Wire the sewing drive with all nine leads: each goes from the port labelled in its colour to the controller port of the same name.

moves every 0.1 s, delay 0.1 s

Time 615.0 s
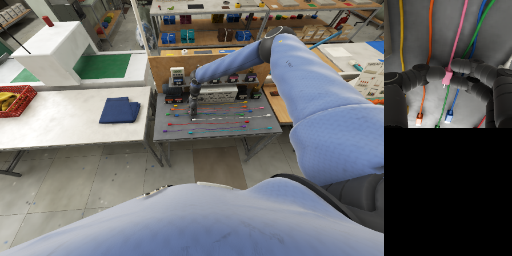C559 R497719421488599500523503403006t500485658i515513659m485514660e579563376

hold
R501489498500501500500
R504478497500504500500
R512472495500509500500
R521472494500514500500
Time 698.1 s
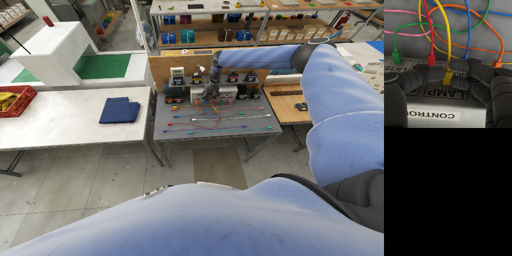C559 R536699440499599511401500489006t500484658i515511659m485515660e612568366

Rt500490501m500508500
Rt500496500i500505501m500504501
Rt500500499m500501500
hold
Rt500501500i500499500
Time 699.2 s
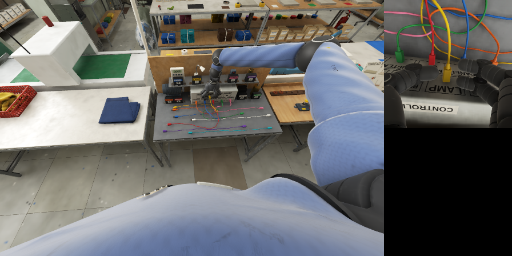C559 R536694438499599511401500487030t500473659i515525660m485526660e614565365

R492491483500483499500
R490494482500482499500e503492499
R489495483500482500500e503493499
R489496483500483500500e501495500
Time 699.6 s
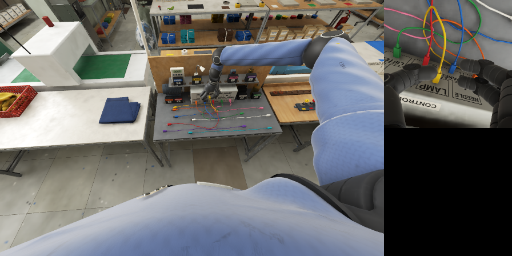C559 R533690431497599511407501464033t500472659i515527660m485527660e617561364

R487498482500483500500
R486500483500482500500
R487501483500482500500
R486502483500482500500
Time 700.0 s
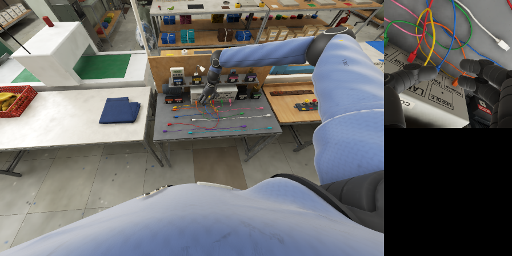C559 R528690424494599511420502440033t500472659i515527660m485527660e618559364

R486503484500482500500
R485503485500482500500
R485504485500483499500e492498504
R486506485500483499500
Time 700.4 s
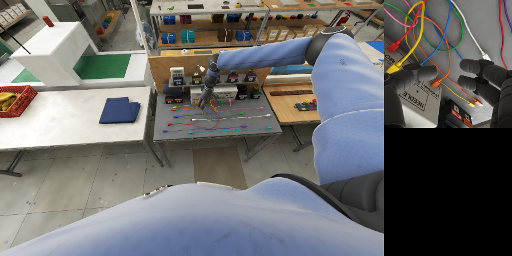C559 R522692417491599509440502420033t500472659i515527660m485527660e616559365

R485506486500482500500
R486506487500482500500
R487507487500482500500
R486508487500482500500
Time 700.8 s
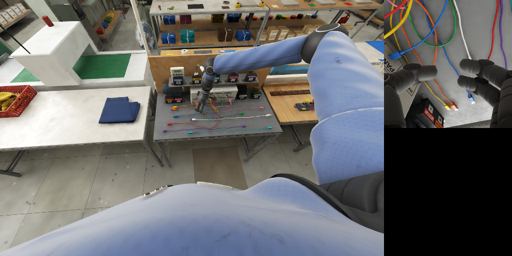C559 R516694411490599506464502407033t500472659i515527660m485527660e612558367

R486510488500483500500
R487511488500483500500e489503504
R488512488500482500500e489501504
R488512490501482500500
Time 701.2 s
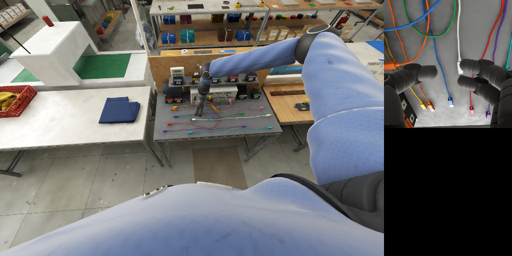C559 R510700406489599503490502400033t500472659i515527660m485527660e607559369

R491515491500483500500
R492515492500483501500
R494514494500485500500
R497510496500490500500
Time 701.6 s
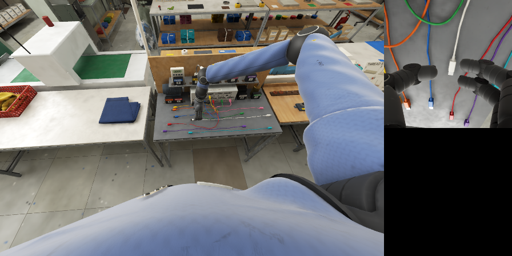C559 R506707402488599501518503402033t500472659i515527660m485527660e602561370

R498504498500495500500
hold
hold
hold
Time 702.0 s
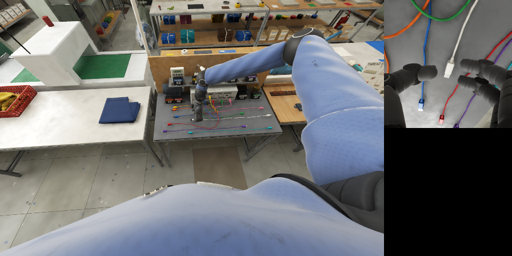C559 R506710402488599499528503404033t500472659i515527660m485527660e600562371

R498506497500501500500t500507500i500495500m500495500
R497513495500502500500
R497514495i500495500m500495500
R498510497501501500500i500495500m500495500
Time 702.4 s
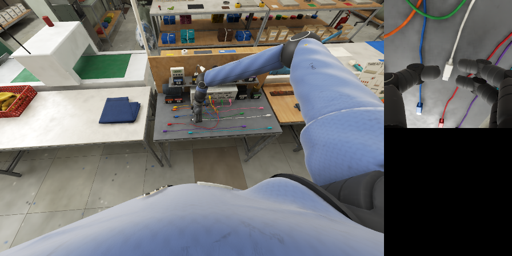C559 R505714400488599499526502403023t500478659i515523660m485523660e600565371

R499508498t500502500i500496500m500496500
R499506499i500497500m500497500
R499505499t500502499i500497499m500497499
R499505499t500501500i500499500m500499500
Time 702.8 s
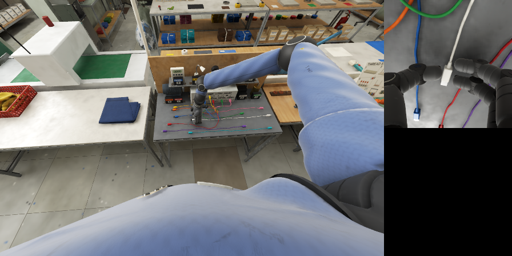C559 R505718400488599500525503403016t500480659i515519660m485519660e599568371

Rt500502499i500497499m500497499
Rt500500501i500501500m500501500
Rt500503500i500496500m500496500
R500499499t500504500i500496500m500496500
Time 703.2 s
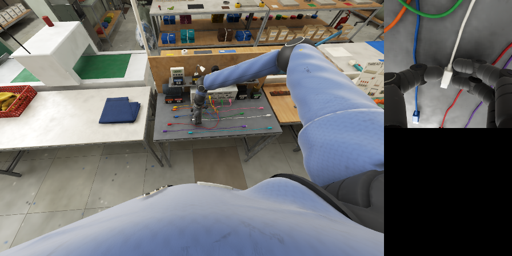C559 R505719400488599500525503403014t500481659i515517660m485517660e599569370

Rt500505500i500495500
Rt500499500i500495500m500500501
R499499499t500504497i500496498m500496498
Rt500510493i500492495m500491495
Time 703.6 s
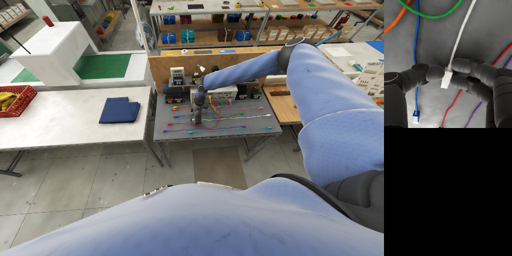C559 R505719400488599500525503403009t500483659i515513661m485515660e599569371

Rt500515491i500489493m500487493
Rm500488494
hold
Rt500514492
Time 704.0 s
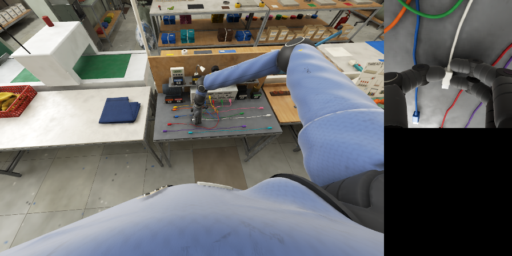C559 R505719400488599500525503403006t500484658i515512659m485514660e599570370

hold
R499497499
R500488498500502500500e503492500
R503478497500504500500
R510472496500508500500
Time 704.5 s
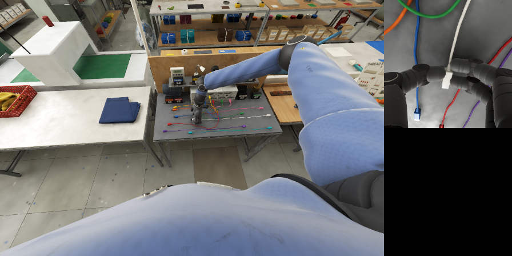C559 R505716400488599500523503403006t500485658i515512659m485514660e599568370

R518471493499513500500
R525472492499517500500
R529474493500518500500
R532477493500517500500e535488485
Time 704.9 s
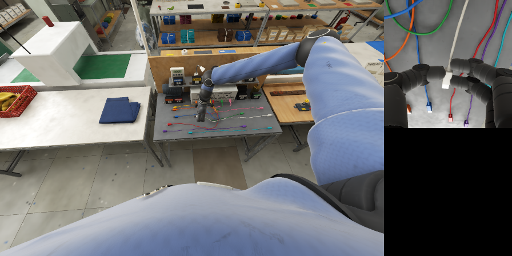C559 R514704397488599503502503400006t500485658i515512659m485514660e611562367

R533479494499517500500e534488484
R534481495499518500500e534493482
R535483496499517500500e533494481
R536485497499517500500e533493480
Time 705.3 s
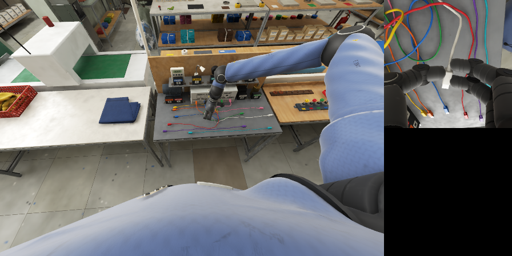C559 R530695395488599506475502403006t500485658i515512659m485514660e627557360

R537485499500518500500
R537487501500518500500
R537488503499517500500
R537490505499517500500e523496481
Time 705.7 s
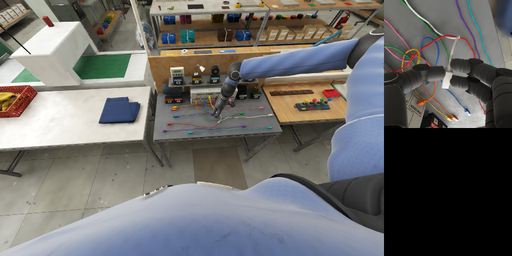C559 R546689396489599508450502414006t500485658i515512659m485514660e641554350

R537492508500518500500e522497481
R535494512500517500500e519500483
R534497516500517500500e514500487
R531499522500518499500e509501492
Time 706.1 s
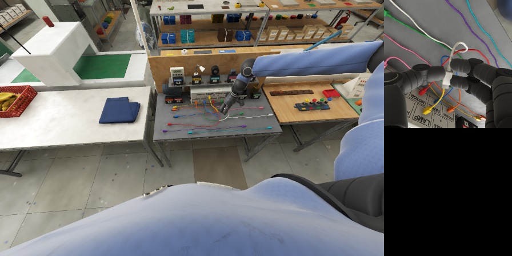C559 R563687401491599510428501430006t500485658i515512659m485514660e651552342

R526502527500518499500e502505498
R520505532500517500500e495508504
R514509534500517500500e491509508
R507511535501518500500e484512514
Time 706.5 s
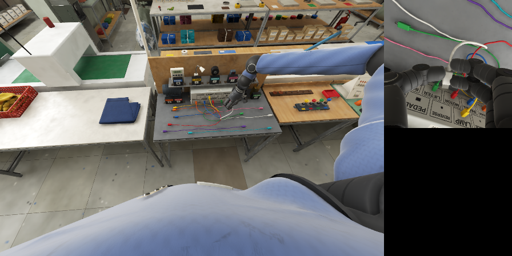C559 R574690414494599511412500452006t500485658i515512659m485514660e652555340

R502512537501518500500e479512518
R497511538501515500500e475512520
R494512536501512500500
R494509530501508500500
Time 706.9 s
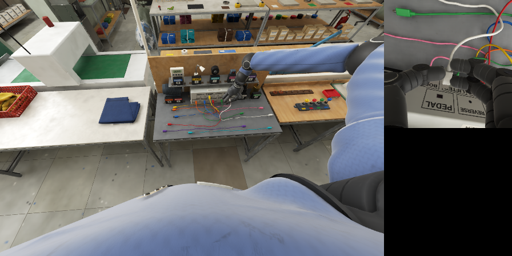C559 R575695431496599512403499475006t500485658i515512659m485514660e644558347

R496507521501505499500
R498502511
hold
hold
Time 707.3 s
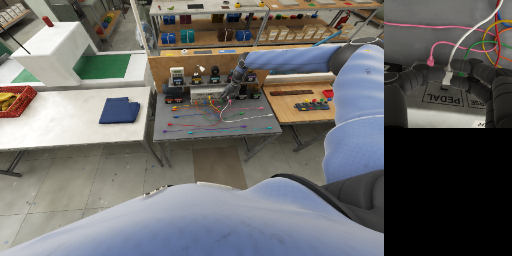C559 R574699439497599513402500482006t500485658i515512659m485514660e636562352

hold
hold
R499500500499500500500
R499501500499501500500
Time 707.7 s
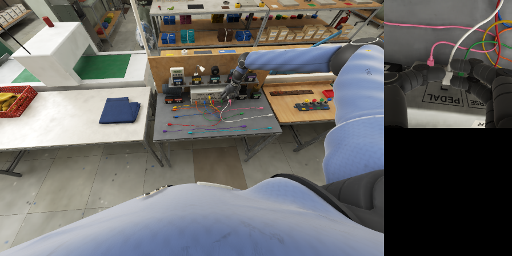C559 R574699439497599513402500482006t500485658i515512659m485514660e636562353

R499500501
R498499501
R498498503
R499498504
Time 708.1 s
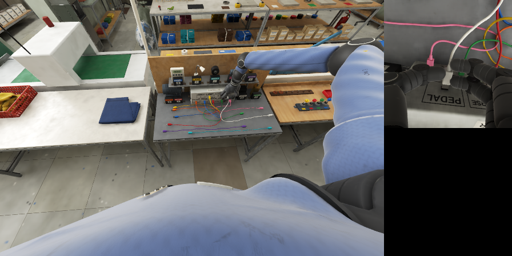C559 R574699440498599512402500483006t500485658i515512659m485514660e635563353

R499498505
R499498505
hold
R499499502
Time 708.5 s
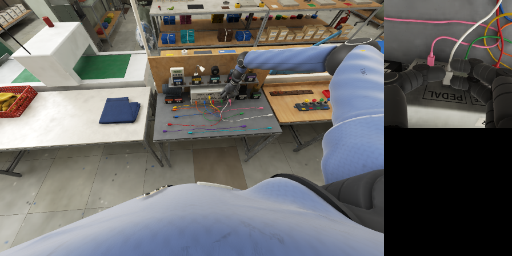C559 R574699442497599512402500483006t500485658i515512659m485514660e634563354

R499499501500500500500
hold
R499498502t500516490i500487494m500485493
R498498504t500520487i500484491m500482490
R498498506t500521486m500481490
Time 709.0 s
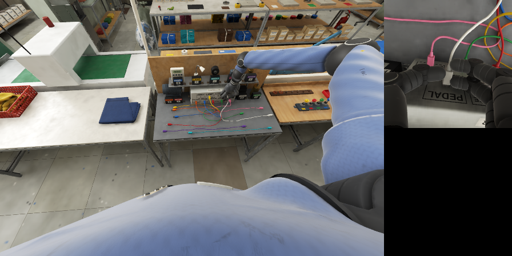C559 R574699442497599512402499483006t500485658i515512659m485514660e634563355

R498498508i500484491
R498498509
hold
hold
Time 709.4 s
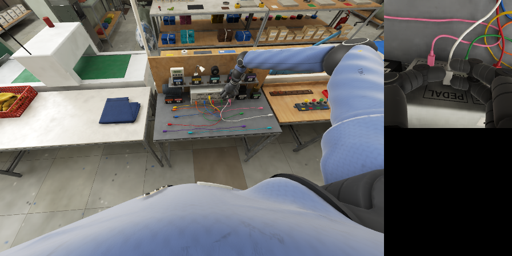C559 R574699444497599512402499483005t500485658i515511659m485514660e633563356

hold
R499499502
R499499499
Rt500514490i500490494m500487493
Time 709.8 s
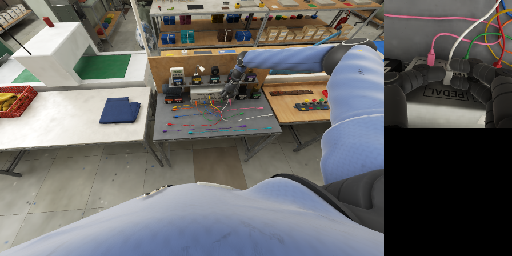C559 R574699444497599512402499483005t500485658i515511659m485514660e633563356

Rt500501498i500502499m500499498
Rt500492500i500510501m500507500
Rt500491501i500512502m500509501
Rt500491502i500511502m500509501
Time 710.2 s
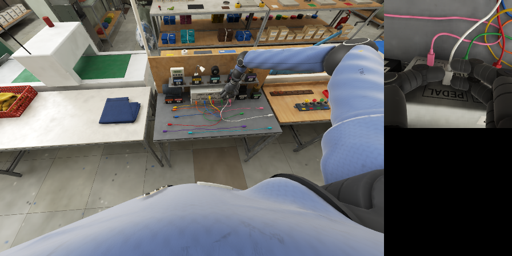C559 R574700444497599512402499483010t500483658i515514658m485516659e633563355

Rt500496501i500504501m500504501
Rt500499500m500501500
hold
Rt500501500
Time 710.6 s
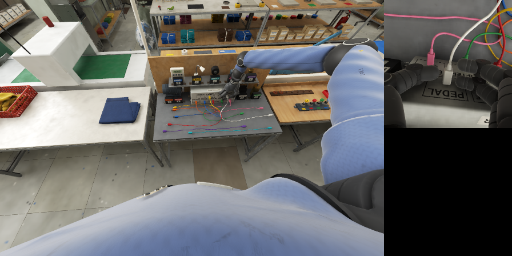C559 R574700444497599512402499483025t500475659i515523660m485523660e633563355

hold
Rm500499500
hold
R499496498t500496500i500504500m500504500
R500487493500501500500
R503478487500503500500e510490495
R508478478500508500500e519489487
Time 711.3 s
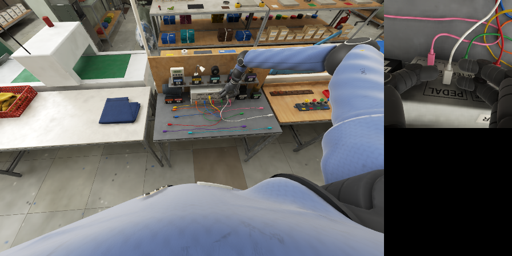C559 R574698442498599512401500483030t500473659i515525660m485526660e634562354

R514481470500514500500e524493483
R522486465500517500500
R527489465499518500500
R531491466499519500500
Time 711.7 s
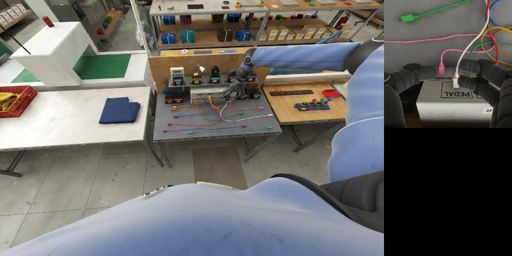C559 R581689431500599513400500502032t500472659i515527660m485527660e646557346

R531495468499518499500
R533497469499518499500e524498476
R534498470499519500500
R535499471499519500500
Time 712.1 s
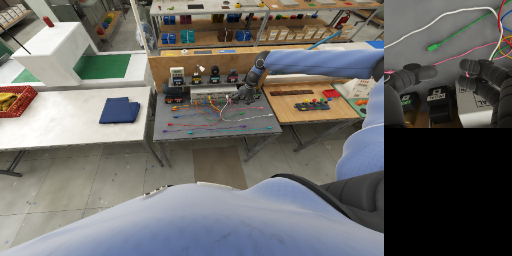C559 R595687417504599512405500530032t500472659i515527660m485527660e658556334

R536501471499518499500
R537503472499518499500
R536504473500518500500
R536506473500519500500e518503473
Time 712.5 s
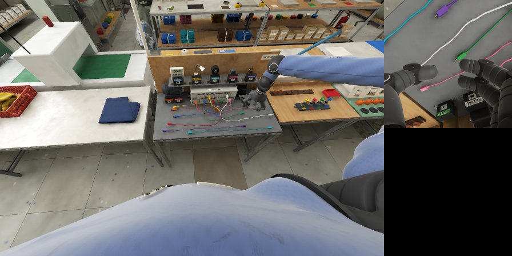C559 R612687405507599510417501556032t500472659i515527660m485527660e669557321

R536508474499519499500e515500477
R536510475499518499500
R536512476500518500500
R536515476500518500500
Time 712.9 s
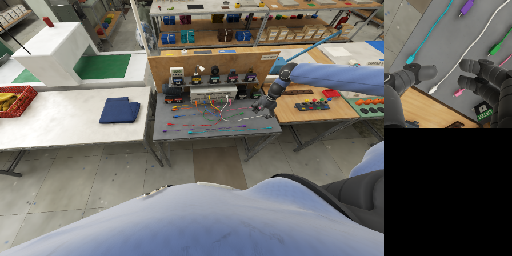C559 R628692394510599506437501577032t500472659i515527660m485527660e677558310

R534518477499518499500
R530523479499518499500
R526527482500518500500
R518524487500514500500e501508496
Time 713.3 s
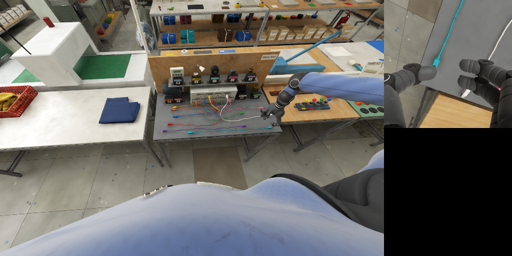C559 R644701384512599502461502592032t500472659i515527660m485527660e681561301

R509518492500510499500e498505503
R503509496
R500501498500501500500
hold
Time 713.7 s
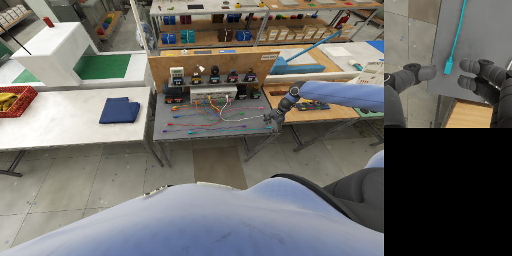C559 R649710380512599500476503597032t500472659i515527660m485527660e681563300

hold
hold
hold
R498498500
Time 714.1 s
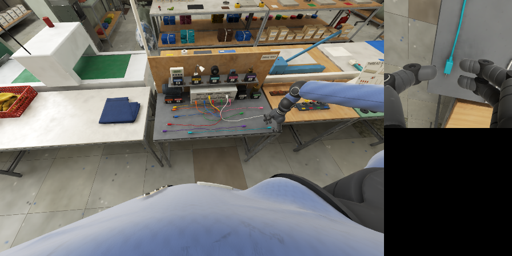C559 R649710380512599500476502597032t500472659i515527660m485527660e681563300

R498498500
hold
hold
R500506500t500507500i500494500m500495500
R501512500
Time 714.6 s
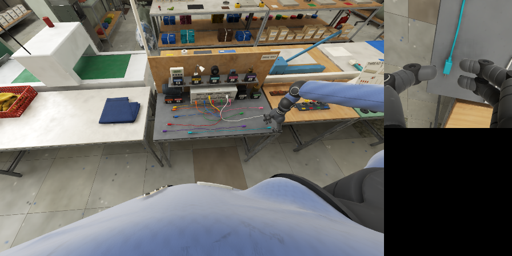C559 R649710380512599500476502597032t500472659i515527660m485527660e681563300

R501512500500499500500m500495500
R500509500t500503500i500495500m500495500
R499507499m500495500
R499505499t500498499i500499499m500499499
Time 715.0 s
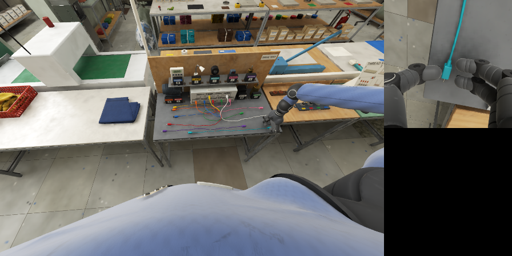C559 R650716381512599500475503597020t500479659i515520660m485521660e680566302

R500505499t500502498i500496498m500497498
R500504499t500501500i500499500m500499500
R499502499t500503499i500497499m500497499
Rt500505497i500496498m500495498
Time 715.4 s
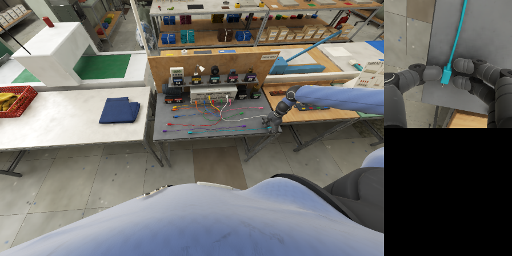C559 R650719381512599500475503597015t500480658i515517659m485518659e679567303

Rt500500501i500502501m500500501
Rt500503501i500497501m500497501
Rt500498502m500502502
Ri500496501
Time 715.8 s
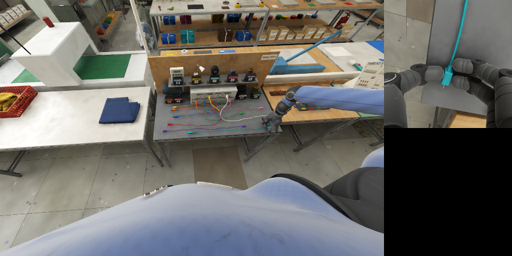C559 R650719381512599500475503597011t500482658i515516659m485516660e679567303

Ri500495500m500502500
Ri500495500
Ri500495500
Rt500501500i500501500
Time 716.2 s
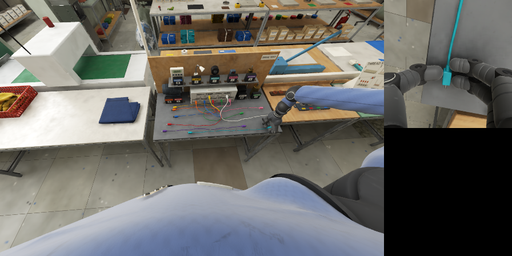C559 R650719381512599500475503597011t500480659i515511660m485517660e679567303

Rt500507497i500497498m500495498
Rt500512494i500493496m500491496
Rt500515492i500489494m500487494
Rt500514492
